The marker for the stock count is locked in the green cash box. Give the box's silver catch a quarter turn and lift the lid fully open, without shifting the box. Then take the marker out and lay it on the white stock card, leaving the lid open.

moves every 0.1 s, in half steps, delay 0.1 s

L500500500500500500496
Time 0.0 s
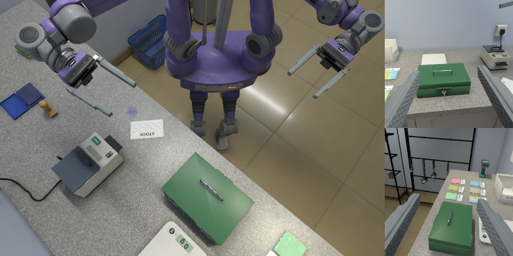C566 R460624324584519449448504415080e486612424 L574637344425518436434489574080e551617461

L495510495500500498500
L484526485503498496492
L472548473505498493500
L461566463506498491492
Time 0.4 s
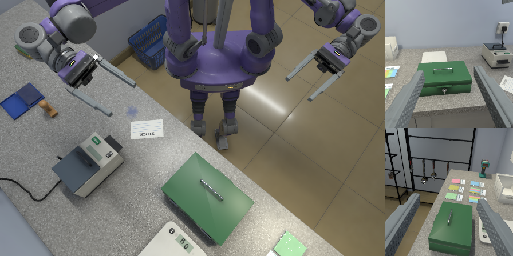C566 R460624324584519449448504415080e486612424 L571641342426520435433490573069e552617462

L456578456506496489500
L455584454506496487492
L453586452508496485500
L451586452508496485493
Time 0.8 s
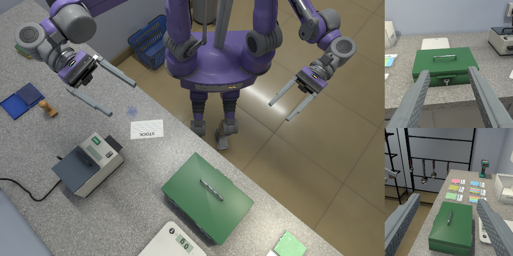C566 R460624324584519449447504415080e486612424 L560661331430531435430493571053e563614463

L451586453508496487500
L453586454508494487492
L453586452508494485500
L453586452507496485493
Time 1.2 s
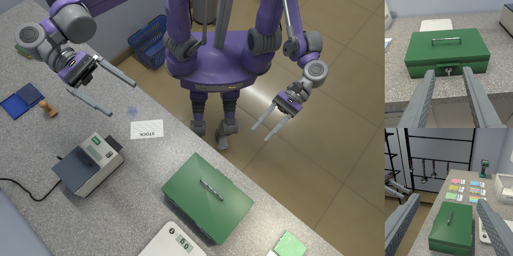C566 R460623324584519449447504415080e486612424 L549680321436541435428496569038e573612453

L455584454506496487500
L456580456508496487497
L463566464508498489500
L474546473505498493500
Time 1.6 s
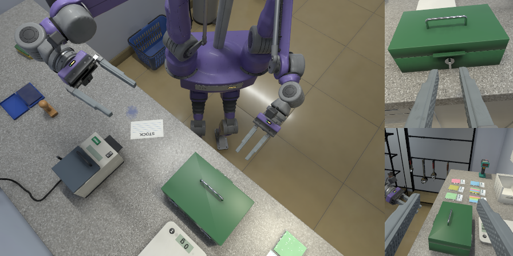C566 R460624324584519449447504415080e486612424 L539697311441550436426499567028e576611436

L484526485
L495510495
L500502500500500498500
hold
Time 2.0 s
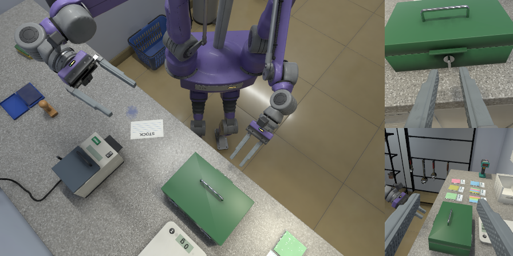C566 R460624324584519449447504415080e486612424 L537701309443551436425500567028e576612432

L500500500500500500497
L495506495497500504500
L488518486490500509495
L481528477483500516500
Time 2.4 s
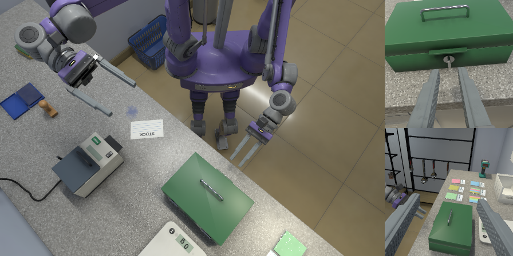C566 R460623324584519449447504415080e486612424 L536702308441547434425500567023e576612428

L477536470479500519497
L476536472481500517500
L478528474486500512500
L480518476
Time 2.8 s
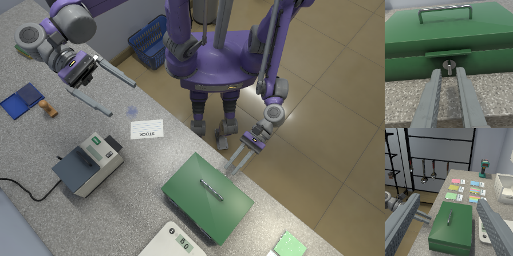C566 R460624324584519449447504415080e486612424 L532709302437531429425500566020e575616413

L483510481
L488506488
L495502493500500500497
L498500498
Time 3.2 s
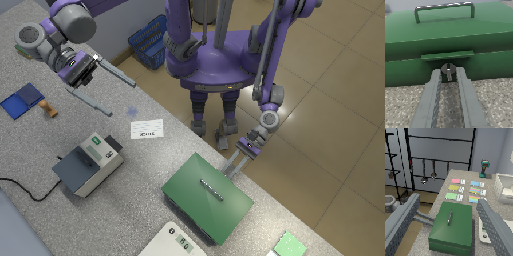C566 R460624324584519449447504415080e486612424 L528711299436530429425500567020e574620406

hold
L500500500500500500481
hold
hold
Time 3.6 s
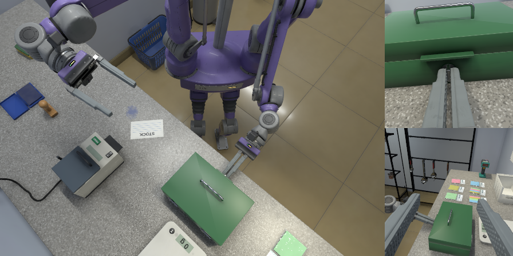C566 R460624324584519449448504415080e486612424 L528711299436529429425500567005e574620406

hold
R500500500 L500500500497502495500
L500500500483508481500
L500500500466516462500
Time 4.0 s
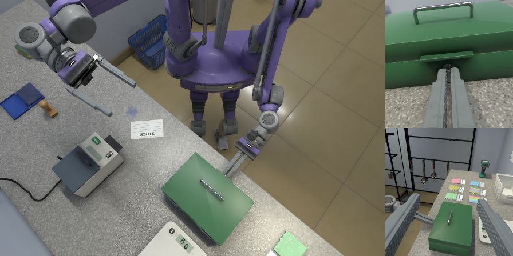C566 R460624324584519449448504415080e486612424 L528711299437529429426504567005e574620406

L500500500450526443500
L500500500439532429500
L500500500435534425500
L498500500435534425500
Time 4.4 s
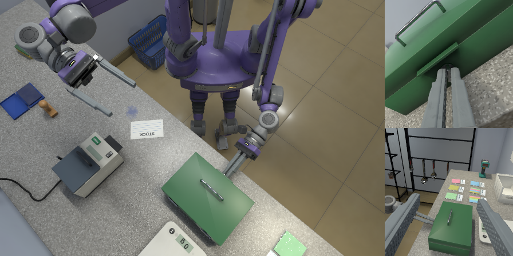C566 R460624324584519449448504415080e486612424 L528711298437529428453560565006e574620406

L498500502439532427500
L498500502444528434500
L498500502454524446500
L498500502468520458500
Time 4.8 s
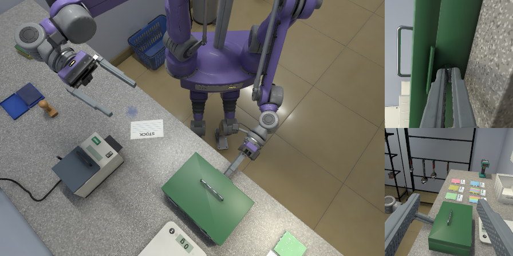C566 R460624324584519449448504415080e486612424 L528711298437528428505594533007e574620405

L498502502483512477500
hold
hold
L498502502502502498510
L498502502502502498508
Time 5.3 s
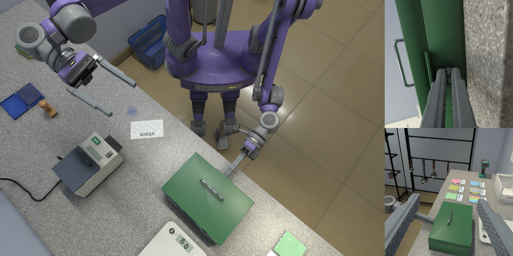C566 R460624324584519449448504415080e486612424 L528711298436528428519596520007e574620405

hold
L500500500502500498500
hold
L507496507
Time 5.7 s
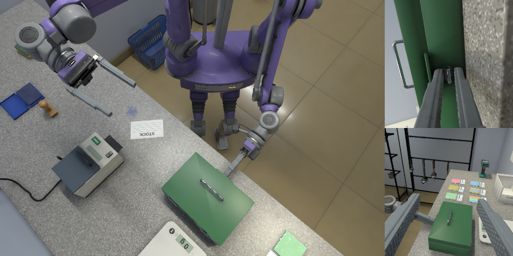C566 R460624324584519449448504415080e486612424 L528711299436529429520596521015e574620405

L519492521502500502510
L520488524512494516500
L514486516527488535520
L507484507539484549500
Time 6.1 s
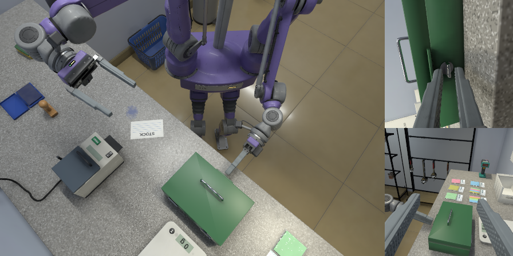C566 R460624324584519449448504415080e486612424 L531709302436529429515596525023e575618409

L504486503544480556512
L502488500545480560500
L500488500545480560513
L498488500545480560500
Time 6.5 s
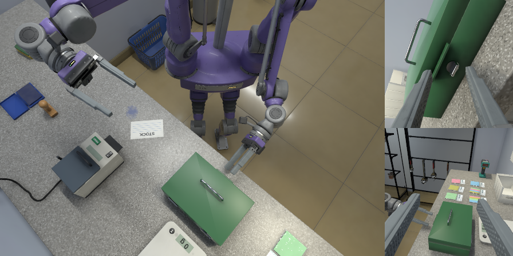C566 R460624324584519449448504415080e486612424 L532706303435525428467576556054e576617410

L496490499545482560514
L496490497545484560500
L499492496545484560507
L499494496538486553500
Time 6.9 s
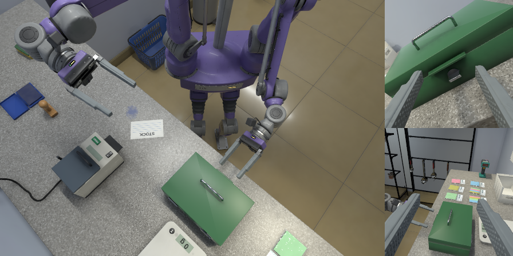C566 R460624324584519449448504415080e486612424 L532704303434521428437537568074e576618410

L498496498526490539500
L498496500515494523500
hold
L500500500502500500500
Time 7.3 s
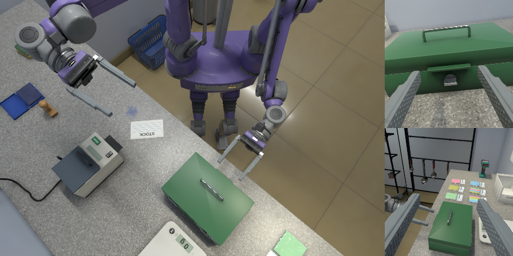C566 R460624324584519449448504415080e486612424 L531703302434517427425500567080e576618409

hold
hold
L495500493
L486502484
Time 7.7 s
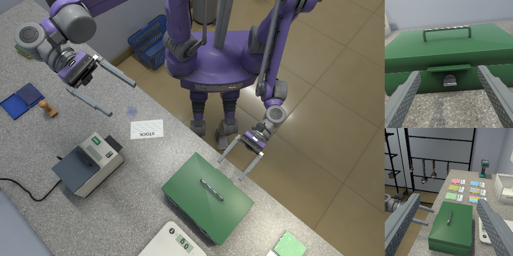C566 R460624324584519449448504415080e486612424 L531703302434518427425500567080e575618409

L483504481
L484504483
L488504488
L493502491
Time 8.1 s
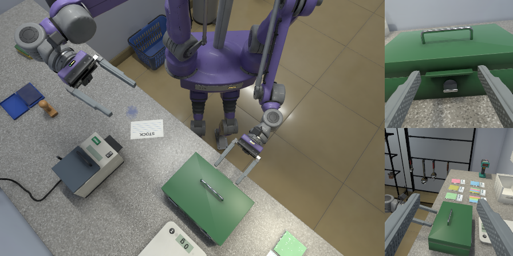C566 R460624324584519449447504415080e486612424 L528703299434518427426500567080e575619407

L497500495
L498500498
hold
L500500500500500500484
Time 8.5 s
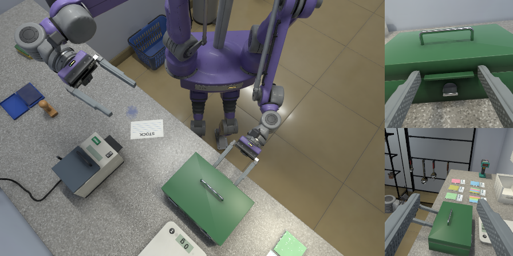C566 R460624324584519449448504415080e486612424 L527704297434518427426500567080e574620405

hold
hold
hold
hold
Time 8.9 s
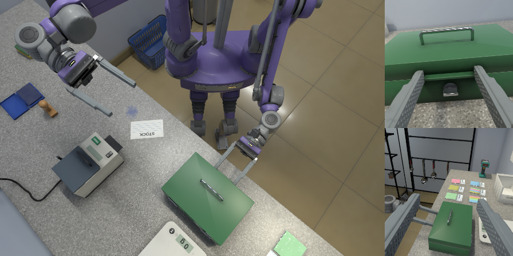C566 R460624324584519449448504415080e486612424 L527704297434518427426500567070e574620405

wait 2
L500496500500500498490
L500490500503500496500
L500478500505500495500
L498468498507500493500
L497456495512500490500
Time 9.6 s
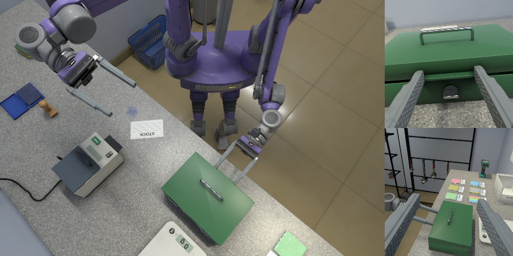C566 R460624324584519449448504415080e486612424 L527701297435523428426500567070e575617413

L493448493514500488500
L490440488514500488500
L484436483514500488500
L480432476512500490500
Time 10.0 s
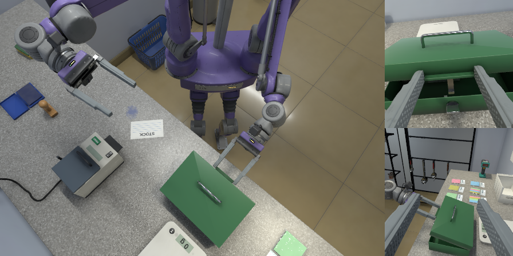C566 R460624324584519449448504415080e486612424 L525689295438538431426500567070e576613425

L474432471510500491500
L469434465510500491500
L464438460509500493500
L459444453507500495500
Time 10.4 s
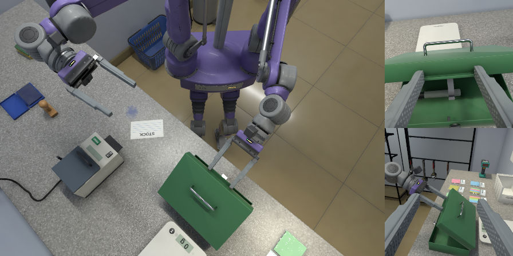C566 R460624324584519449448504415080e486612424 L520676289441548435426500567070e575613426

L455450450505500497500
L450458445502500498500
L448464443502500498500
L449474441
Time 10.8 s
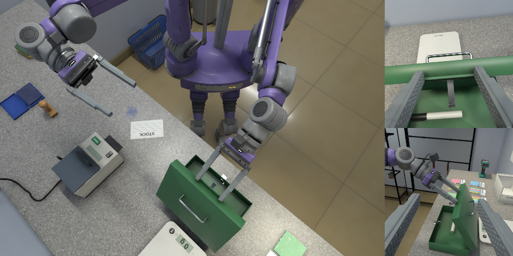C566 R460623324584519449447504415080e486612424 L510665279443554437426500567069e572615417

L448484443498500502490
L454492448498500502490
L457498452
L462504457
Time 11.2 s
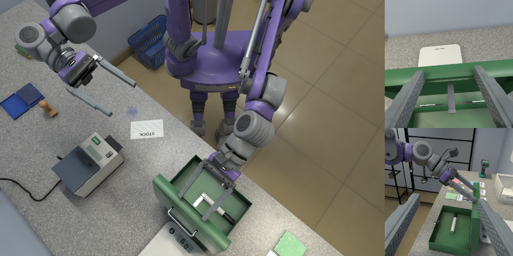C566 R460624324584519449447504415080e486612424 L499661266444555438426500567070e567621404

L468508462498500502500
L473508469
L480510476
L486508484
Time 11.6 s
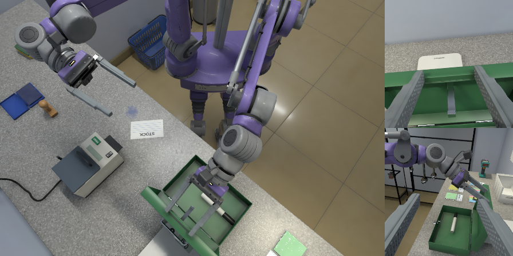C566 R460624324584519449447504415080e486612424 L492662258443554438426500567070e562627395

L491506490
L495506495
hold
hold
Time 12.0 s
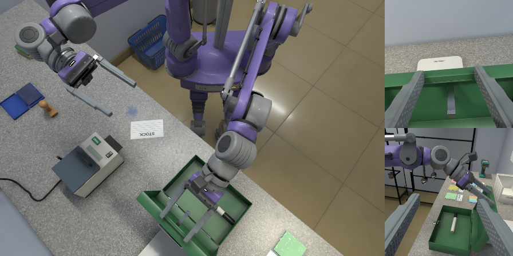C566 R460624324584519449447504415080e486612424 L489663255443553437426500567070e561629392

L502502502500500500510
hold
hold
hold
hold
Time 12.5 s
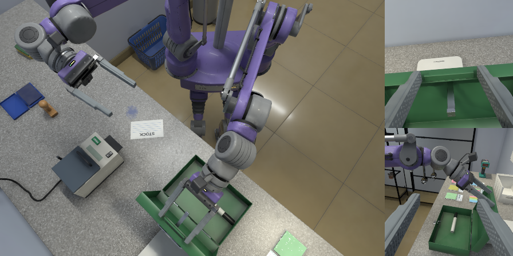C566 R460624324584519449448504415080e486612424 L489663256443553437426500567080e561629392

L507494505
L517484517
L531478533
L547478548
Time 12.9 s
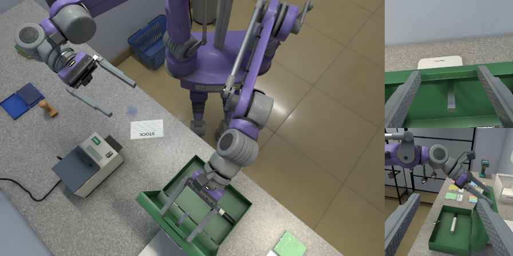C566 R460624324584519449448504415080e486612424 L491661257443553437426500567080e562627394

L559488560
L568500566
L574506569
L576508569
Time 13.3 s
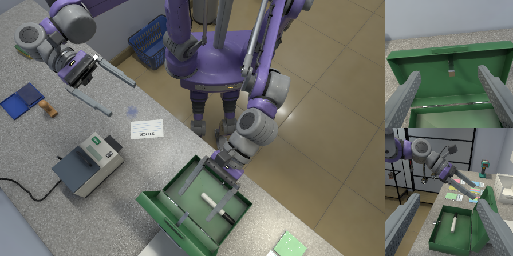C566 R460624324584519449448504415080e486612424 L504658270443553437426500567080e569619409

L574508569502500498500
L572508568
L570510566
L569508564
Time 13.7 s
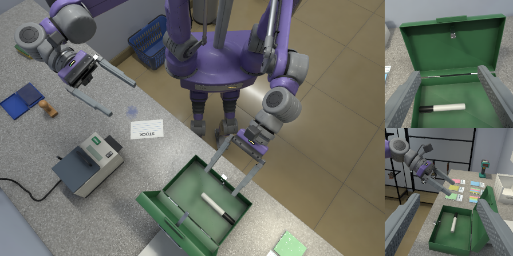C566 R460624324584519449448504415080e486612424 L522660287444554437426500567080e576612430

L556506554
L541506537502500498500
L523504520
hold
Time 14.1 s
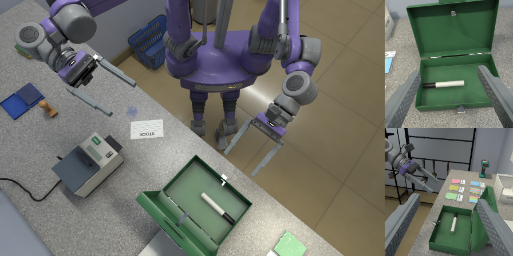C566 R460623324584519449448504415080e486612424 L534662297444554438426500567080e577611439

hold
R502502498
R510514491502502502500
R521528483501502504495
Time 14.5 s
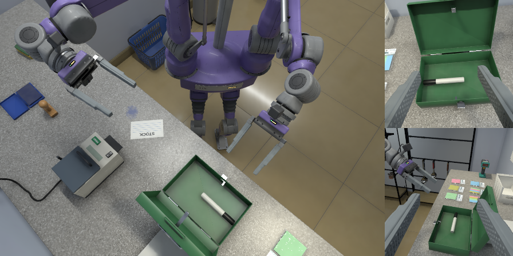C566 R460624324584519449448504415080e486612424 L534662297444555438426500567080e577611439

R537544474503502507500
R547560463505504507492
R551570458507506509500
R554572456506506511496
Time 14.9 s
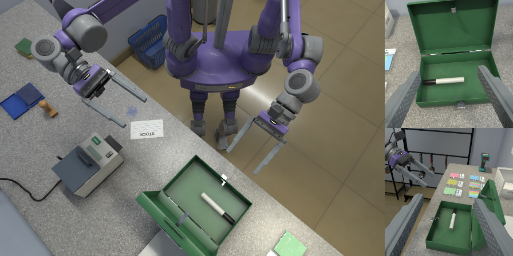C566 R468633318582523448446504416071e488612426 L534662297444555438426500567080e577611439

R556574456506504511500
R556574456506504511496
R556572456506506511500
R556572456506506511496
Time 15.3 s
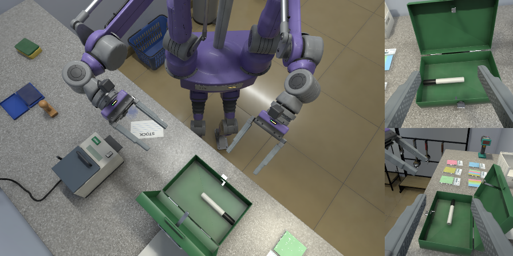C566 R481651307578533446442504419063e488612426 L534662297444555438426500567080e577611439

R554574456506506511500
R554574456504506511496
R554572456505506509500
R556572456507506509496
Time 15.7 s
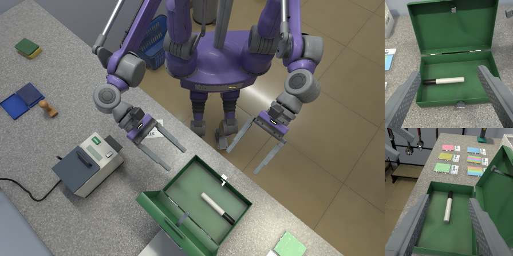C566 R492666298573540445439503421055e487612424 L534662297444555438426500567080e577611439

R556574456506506511500
R556574456506504511496
R554572456506504511500
R554572456506506511497
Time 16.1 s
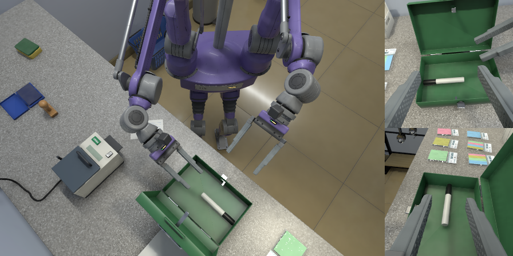C566 R505682288568548445436502423047e486614416 L534662297444555438426500567080e577611439

R551568460507506509500
R547562463505504509500
R537548472503502507500
R525532482503502505500
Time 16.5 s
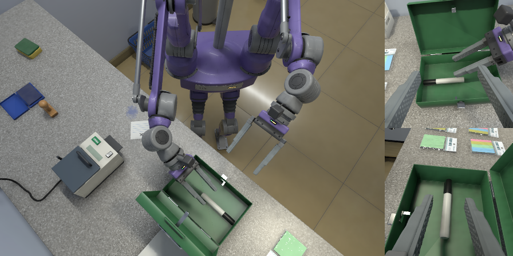C566 R516697279562555444433501426044e486618405 L534662297444555438426500567080e577611439

R511514492
R502504498500502502497
R498500500500500500497
R500500500500500500500
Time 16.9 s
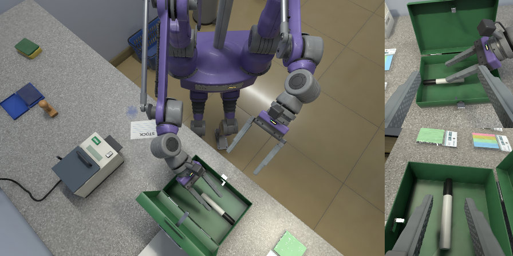C566 R519702276560557444432500426041e487619402 L534662297444555438426500567080e577611439

hold
hold
hold
R505514497
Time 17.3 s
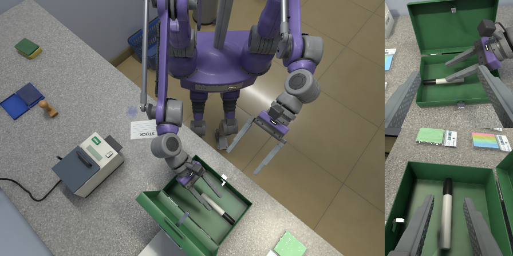C566 R519702276560557444432500426041e487619402 L534662297444555438426500567080e577611439

R510528491500500500495
R514540486
R517546484500498500500
R514540488
